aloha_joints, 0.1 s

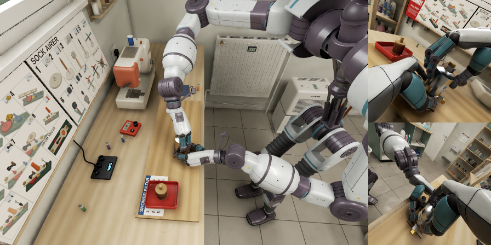R joints 102 51 -106 111 -78 40 137, 565 -91 104, -1 -1 -100, -3 100 -1, 54, tips 24 16 153, 32 88 155, 7 91 155. L joints 13 14 -33 115 -12 -34 93, 565 -87 40, 37 -81 -46, -91 -41 -1, 32, tips 22 -23 153, 21 -96 154, 9 -56 78. Torso joints 497. Camera 701 465 850, -17 -66 -74, -97 23 1
[0.222, 0.251, -0.581, 2.015, -0.206, -0.594, 1.621, 0.27, 0.022, -0.023, 0.153, 0.021, -0.096, 0.154, 0.009, -0.056, 0.078, 1.775, 0.886, -1.859, 1.939, -1.368, 0.701, 2.387, 0.45, 0.024, 0.016, 0.153, 0.032, 0.088, 0.155, 0.007, 0.091, 0.155, 0.497]

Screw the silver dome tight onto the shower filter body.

[0.221, 0.251, -0.581, 2.017, -0.207, -0.594, 1.621, 0.15, 0.024, -0.055, 0.145, 0.026, -0.064, 0.147, 0.009, -0.056, 0.078, 1.772, 0.888, -1.857, 1.940, -1.369, 0.695, 2.383, 0.46, 0.024, 0.016, 0.153, 0.031, 0.090, 0.155, 0.007, 0.092, 0.155, 0.497]
